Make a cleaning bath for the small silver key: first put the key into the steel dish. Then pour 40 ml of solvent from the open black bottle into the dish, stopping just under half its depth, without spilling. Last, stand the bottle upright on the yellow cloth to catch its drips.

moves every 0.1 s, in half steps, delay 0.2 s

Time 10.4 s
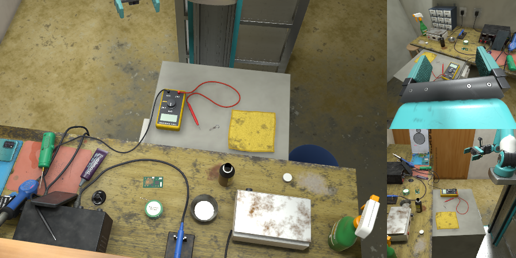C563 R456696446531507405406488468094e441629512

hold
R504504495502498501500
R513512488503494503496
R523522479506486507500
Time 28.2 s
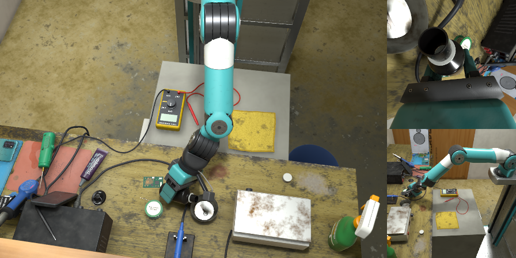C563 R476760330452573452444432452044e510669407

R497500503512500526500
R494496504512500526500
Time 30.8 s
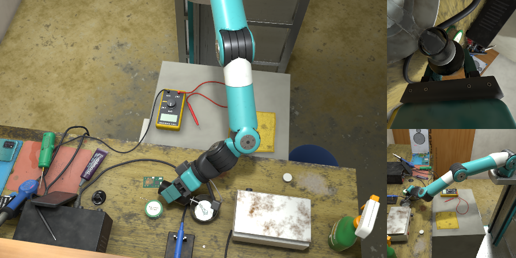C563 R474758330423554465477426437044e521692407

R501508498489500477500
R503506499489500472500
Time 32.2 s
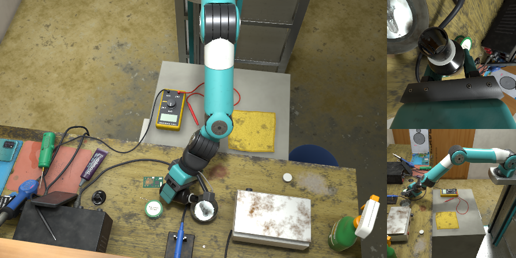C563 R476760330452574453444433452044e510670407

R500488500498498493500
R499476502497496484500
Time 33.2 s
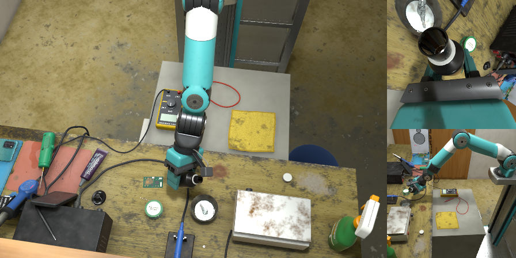C563 R485751337485580443429450450044e500648413

R585508570493490468500
R583508571493490468500
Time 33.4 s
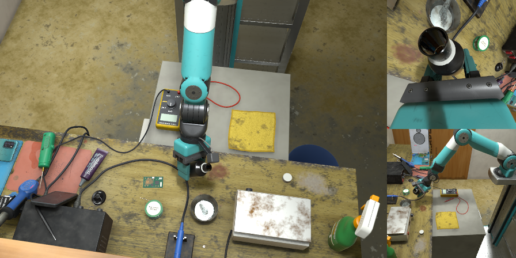C563 R493751344496580440425458448044e500644415

R581506568493490468500
R580506568493490468500
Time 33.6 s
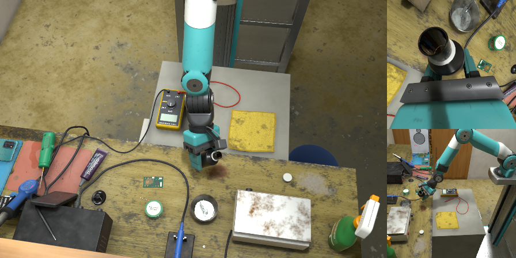C563 R503752352508578438423466447044e500642416

R581506568492488469500
R581506568492488469500
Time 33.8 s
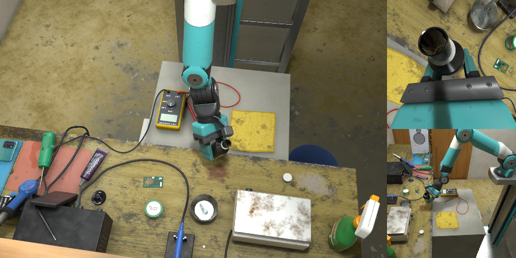C563 R512752360520574436421474445044e499642416

R581508568495490468500
R580512568494490470500
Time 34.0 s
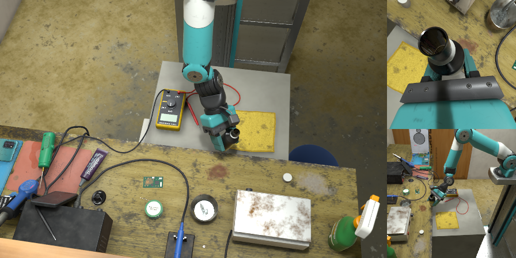C563 R520753367531569435420481443044e498643415

R575518564493490472500
R555538548493492478500
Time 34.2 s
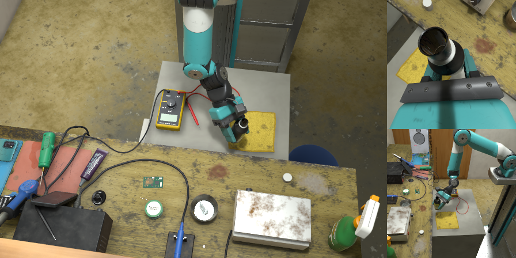C563 R529753375541564435420489440044e498648413

R529558526496496488500
R515562512498498493500
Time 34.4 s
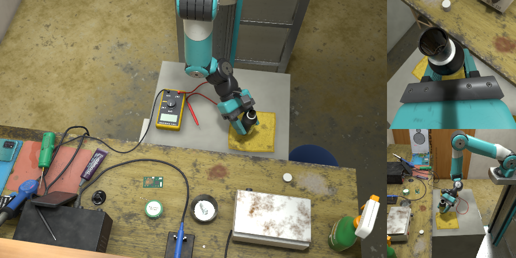C563 R538755382549558435422496438044e497656411

R505546504
R499534502
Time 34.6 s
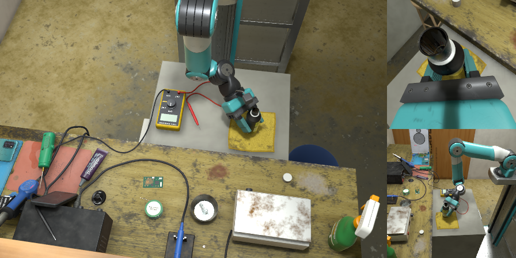C563 R541761385553554435423499437044e496667408

R499518502
R500510500
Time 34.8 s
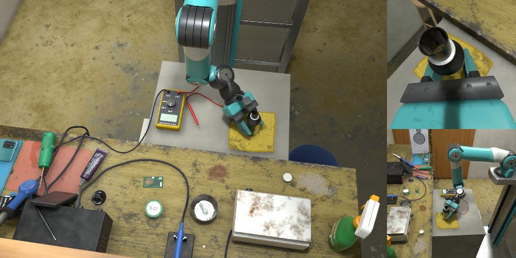C563 R542766385554553434423500437044e496674407

R500504500
hold
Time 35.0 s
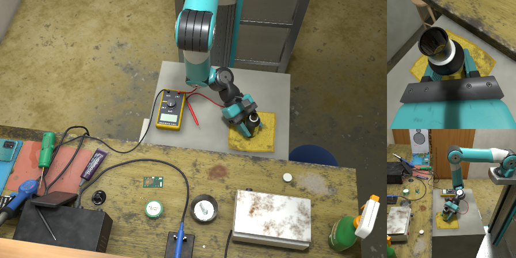C563 R542768385554553434423500436044e495676407

hold
R500504500499500502528
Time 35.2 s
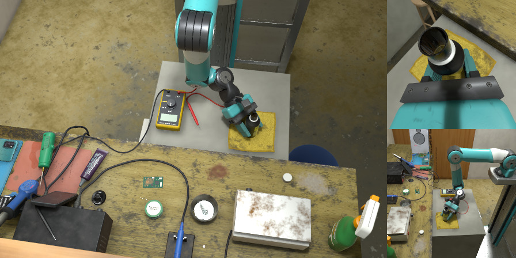C563 R542768385554553434423500436044e495676407

hold
hold
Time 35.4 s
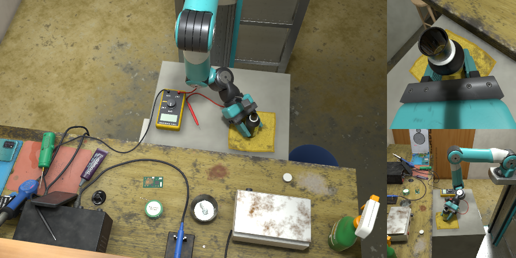C563 R542768385554553434423500437044e495676407

R502500501
hold
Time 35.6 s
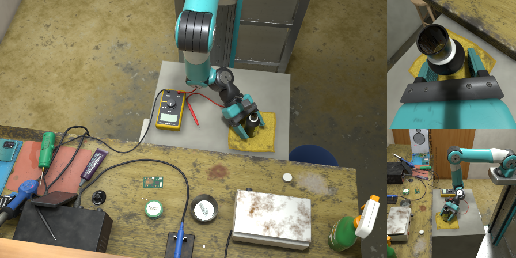C563 R541769385553553434423499437072e496676407

R496494505
R489486513
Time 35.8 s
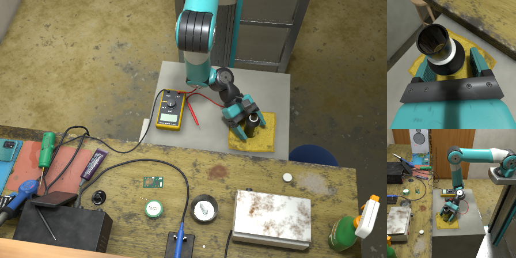C563 R542769385553553434423499437072e496676407

R481476523
R473464533
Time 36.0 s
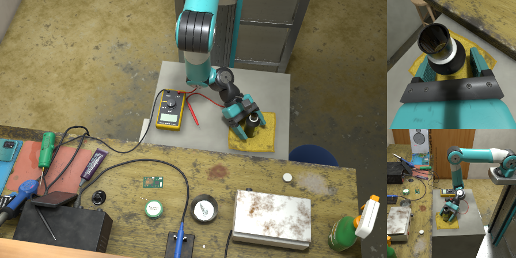C563 R541769386553553434423499437072e495676407

R465454543
R459448547
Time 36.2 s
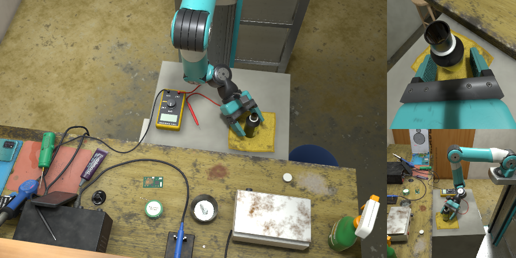C563 R539766388553553434423499437072e492675408

R462450546
R468458540
